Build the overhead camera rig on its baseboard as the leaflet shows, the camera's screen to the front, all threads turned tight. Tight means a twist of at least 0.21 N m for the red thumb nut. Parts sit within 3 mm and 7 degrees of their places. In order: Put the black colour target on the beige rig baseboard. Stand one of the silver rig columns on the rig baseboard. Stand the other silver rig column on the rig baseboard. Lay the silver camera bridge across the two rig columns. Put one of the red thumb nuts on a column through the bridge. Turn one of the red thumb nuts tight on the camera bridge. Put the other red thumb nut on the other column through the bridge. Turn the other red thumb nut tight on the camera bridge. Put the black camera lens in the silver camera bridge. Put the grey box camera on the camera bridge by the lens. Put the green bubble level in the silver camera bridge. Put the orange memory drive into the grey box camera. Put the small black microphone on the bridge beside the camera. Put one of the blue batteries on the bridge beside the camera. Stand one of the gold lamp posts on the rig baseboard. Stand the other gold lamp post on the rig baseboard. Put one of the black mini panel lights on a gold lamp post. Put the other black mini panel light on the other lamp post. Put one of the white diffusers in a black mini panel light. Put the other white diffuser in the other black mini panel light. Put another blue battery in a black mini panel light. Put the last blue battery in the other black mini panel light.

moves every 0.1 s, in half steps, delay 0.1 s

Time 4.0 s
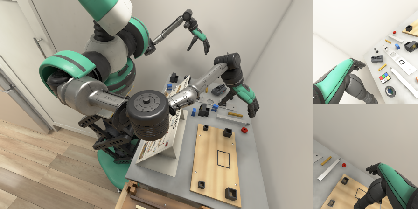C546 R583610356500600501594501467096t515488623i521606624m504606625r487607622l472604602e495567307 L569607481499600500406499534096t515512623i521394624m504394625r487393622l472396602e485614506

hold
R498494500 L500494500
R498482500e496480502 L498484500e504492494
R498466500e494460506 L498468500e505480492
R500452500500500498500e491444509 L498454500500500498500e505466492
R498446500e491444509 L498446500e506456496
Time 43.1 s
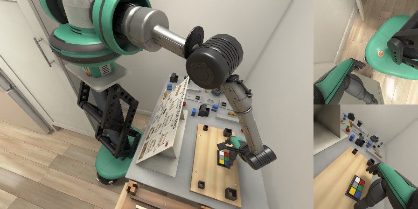C546 R581651325500600500531500595096t515492624i521602625m504605625r487605622l472600605e530542325 L389744468453575454436435459096t515512623i521394624m504394625r487393622l472396602e391611460

R499394498t500513500i500488500m500488500r500488500l500490504 Le500500500
R500396500t500510500i500489500m500488500r500488500l500489502
R501414502501500502500t500511500i500489500m500488500r500488500l500489501
R500438500t500507500i500489500m500488500r500488500l500495500
R500466500t500505500i500496500m500490500r500494500l500496500
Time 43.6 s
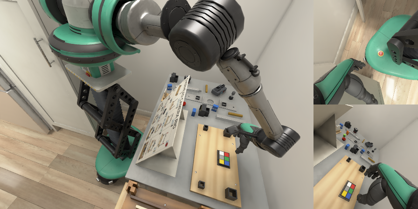C546 R581627325500600501532500595058t515512625i521583626m504586625r488586622l473582609e519525317 L389744468453575454436435459096t515512623i521394624m504394625r487393622l472396602e391611460

Rt500503500i500496500m500495500r500495500
Rt500498500i500499500m500500499r500496500
Rt500503500i500496500m500499500
Rt500501500i500499500m500498500
Rt500504499i500498499m500499500
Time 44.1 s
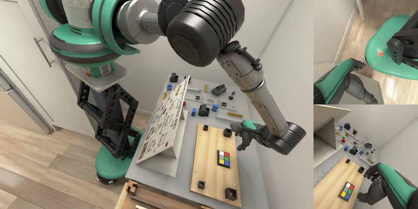C546 R581624325499600501532499595049t515515625i521577626m504579625r488578622l473580609e517522317 L389744468453575454436435459096t515512623i521394624m504394625r487393622l472396602e391611460

R500504500t500501500i500501500m500499500 L500504500e500504500
R500514500e509508507 L500514500e499516498
R500530500e515520516 L499530498e496532495
R500544500e517532517 L497546499e515542516
R501554502e517542517 L497558499e530544531
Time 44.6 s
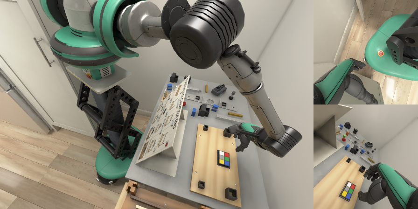C546 R581630325499600501532499595046t515517625i521578626m504578625r488578622l473580609e520526319 L389749467453575454436435459096t515512623i521394624m504394625r487393622l472396602e392616461

R501556502e517544515 L501558502e522546523
R501552502e514544514 L500556500e507550508
R500546500e511542513 L499552503498500501500e501550502
R499544498e510542513 L499550503e501548504
R500544500e510542513 L499548503e496550495
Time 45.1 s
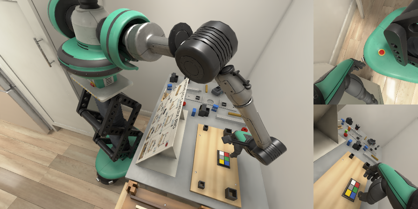C546 R581644325499600501532499595046t515517625i521578626m504578625r488578622l473580609e524538323 L389762467452575454437435459096t515512623i521394624m504394625r487393622l472396602e395629465

R500542500e510540513 L501546502e481552480
R500538500e510534515 L501538502e458552459
R500526500e508526514 L503526501e446544450
Re506512510 L503512501502500499500e466524468
hold
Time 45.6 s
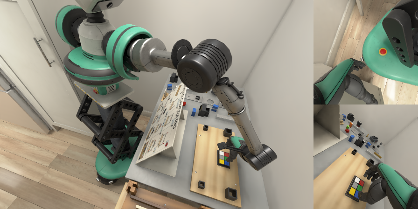C546 R581652325499600501532499595046t515517625i521578626m504578625r488578622l473580609e526545326 L389771468452575454436435459096t515512623i521394624m504394625r487393622l472396602e388639458

hold
hold
hold
R518500512500498500500
R537496528
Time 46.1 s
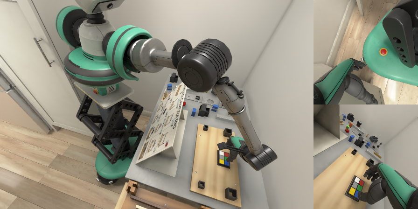C546 R581652325499600501532499595046t515517625i521578626m504578625r488578622l473580609e526545327 L389771468453575455436435459096t515512623i521394624m504394625r487393622l472396602e387640457

R561494545
R578492555498498501500
R590492563
R592492569499496498500
R589492577
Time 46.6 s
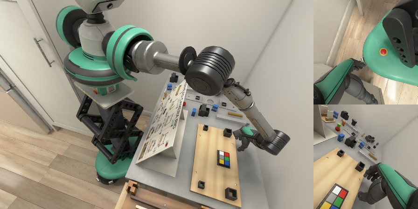C546 R600650338499600500530500596046t515517625i521578626m504578625r488578622l473580609e532551330 L389771468453575455436435459096t515512623i521394624m504394625r487393622l472396602e387640457

R581496586499496498500
R570502595
R558508602499496498500
R543510608
R531516610499496498500
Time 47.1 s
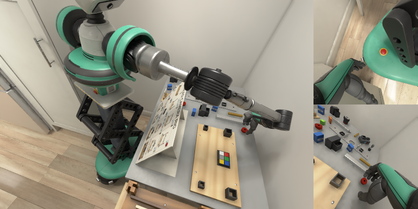C546 R618651362499600500526500597046t515517625i521578626m504578625r488578622l473580609e539567336 L389771468453575455436435459096t515512623i521394624m504394625r487393622l472396602e387640457

R521524606499496498500
R514534594499496498500
R506538564
R503538535
R501526513
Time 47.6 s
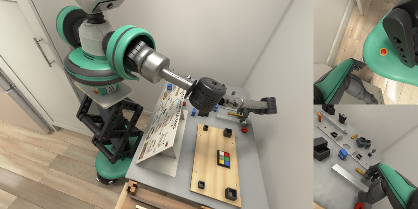C546 R622658384500600499523501597046t515517625i521578626m504578625r488578622l473580609e542582344 L389771468453575455436435459096t515512623i521394624m504394625r487393622l472396602e387640457

hold
hold
hold
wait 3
R499510498
R497522499t500503500i500497500m500497500r500497500l500498500
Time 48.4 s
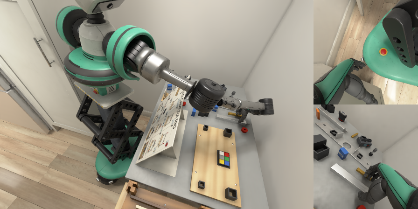C546 R622660385500600500523500597046t515517625i521578626m504578625r488578622l473580609e543584345 L389771468453575455436435459096t515512623i521394624m504394625r487393622l472396602e387640457

R497530499t500509500i500491500m500492500r500492500l500493500
R498532501t500512500i500488500m500488500r500488500l500489500
R500530500t500512500i500487500m500488500r500488500l500489500
R499526503t500511500i500488500m500488500r500488500l500489500
R498516501t500503499i500497499m500500499r500494500
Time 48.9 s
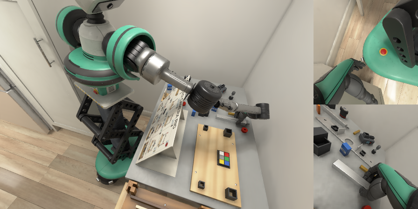C546 R622668384500600500523500597022t516528625i521565626m504565625r488565622l472569609e543589348 L389771468453575455436435459096t515512623i521394624m504394625r487393622l472396602e387640457

Rt501512496i500494498m500500499
Rt502522492i499491496m500499498
Rt502525491i499488496m500496498r500497499
R500502500t502525491i499486495m500493498r500495498
Ri500485495l500498500
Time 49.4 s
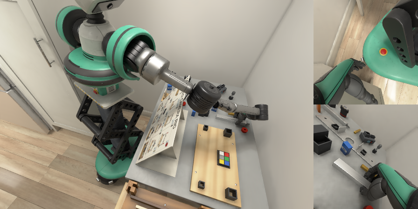C546 R621669384500600500523500597019t515530624i520564625m504564624r487563622l472563609e543590349 L389771468453575455436435459096t515512623i521394624m504394625r487393622l472396602e387640457

Rr501495498
Rm500495498
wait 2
R500480500
R500458496
R498438479498500494500r500496499l500498499
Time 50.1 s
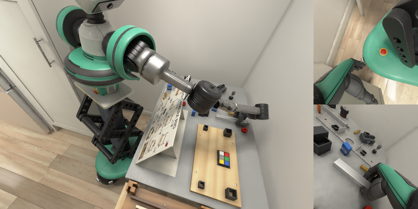C546 R621667384500600499523501597019t516530624i521564625m504563624r488562622l472561610e543589348 L389771468453575455436435459096t515512623i521394624m504394625r487393622l472396602e387640457

R492432458494498490500
R487430434487496484500
R483430419483494479500
R479432409482494477500e471370464
R479434405482494477500e463390472
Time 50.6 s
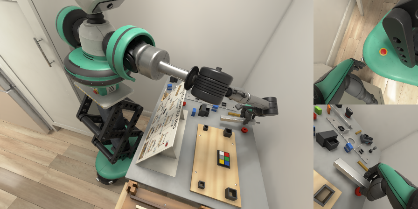C546 R619651369514599489521508598019t516530624i521564625m504563624r487561622l472560609e539566336 L389771468453575455436435459096t515512623i521394624m504394625r487393622l472396602e387640457

R479436405482494477500
R479436403480494478500
R479436403482496477500
R479436405482496477500
R479440409480498476500
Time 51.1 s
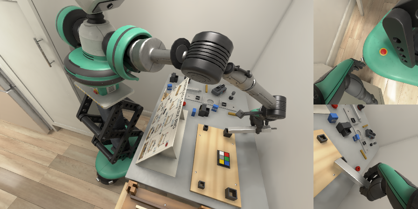C546 R615634344535590476520519596019t516530624i521564625m504563624r487561622l472560609e527542329 L389771468453575455436435459096t515512623i521394624m504394625r487393622l472396602e387640457

R478446416476502473500
R478458433476510471500
R482472454476516473500t500524491l501500500
R484488476477520475500
R488500492479522474500
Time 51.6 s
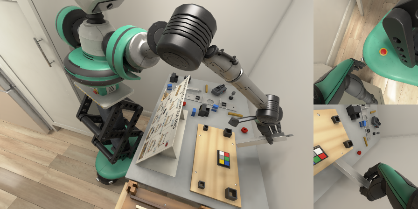C546 R610623326553571453535533588019t516530624i521564625m504563624r487561622l473560609e512528326 L389771468453576455436435459096t515512623i521394624m504394625r487393622l472396602e387640457

R490508508481526475500
R493512514483528474500
R491516516483528474500
R491516516482528475500
R491516514481528475500
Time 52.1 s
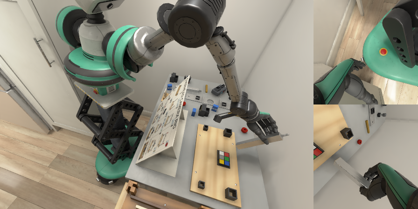C546 R608625327553552433559534573019t516530624i521564625m504563624r487561622l473560609e518522336 L389771468453575455436435459096t515512623i521394624m504394625r487393622l472396602e387640457

R492516512481528475500t499524491
R490514506484528476500
R485512500483530479500
R478506489483532479500
R474504478484532481500e527534504
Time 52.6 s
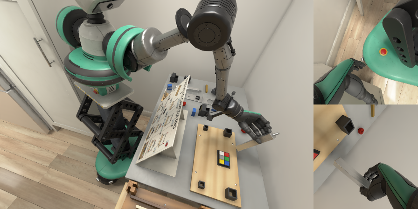C546 R604628328541530414582530549019t516530624i521564625m504563624r487561622l473560609e530527343 L389771468453575455436435459096t515512623i521394624m504394625r487393622l472396602e387640457

R470500467484534483500
R465496456485536484500
R461492445486536486500
R457490435487536488500
R453488430489538487500
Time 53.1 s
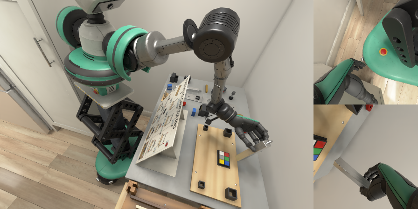C546 R594626316516513402596521518019t516530624i521564625m504563624r487561622l473560609e535534343 L389771468453575455436435459096t515512623i521394624m504394625r487393622l472396602e387640456

R452486427489538489500
R453486424489538489500t498524491m501495498r501496498
R453488424487538490500
R454498428487538490500
R457510435490534491500
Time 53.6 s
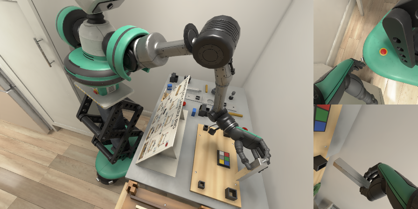C546 R580623295480502402597511480019t516530624i521564625m505563624r488561621l473560609e535539340 L389771468453575455436435459096t515512623i521394624m504394625r487393622l472396602e387640456

R471526453493524494500
R484532476496512495500r500497499
R494524491
hold
hold
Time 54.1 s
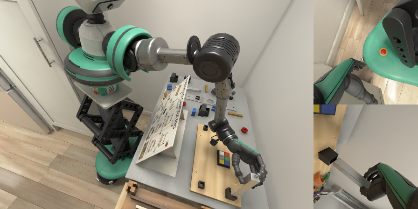C546 R575629289469500405595507469019t516530624i521564625m505563624r488562621l473560609e537546338 L389771468453575455436435459096t515512623i521394624m504394625r487393622l472396602e387640456

hold
hold
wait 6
R500500504503496503500
R498502507504494505500
R499504503504494505500
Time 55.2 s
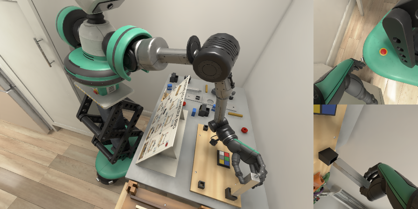C546 R575629289470500405595507470019t516530624i521564625m505563624r488562621l473560609e537545338 L389771468453575455436435459096t515512623i521394624m504394625r487393622l472396602e387640456

R499506496
R502506493
R502508493
R501508497
R499510503
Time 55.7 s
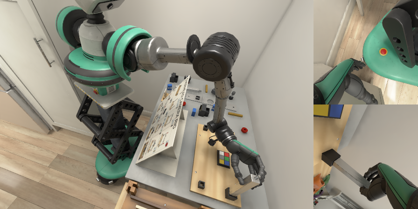C546 R575630288473502404596510473019t516530624i521564625m505563624r488562621l473560609e537546338 L389771468453575455436435459096t515512623i521394624m504394625r487393622l472396602e387640456

hold
hold
R500500500
hold
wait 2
R500510500
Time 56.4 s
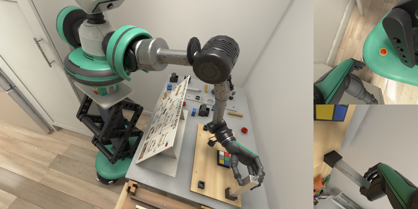C546 R575632288473501404596510473019t516530624i521564625m505563624r488562621l473560609e537547338 L389771468453575455436435459096t515512623i521394624m504394625r487393622l472396602e387640456

R498522501
R498530501
R500526500
R500516500
hold
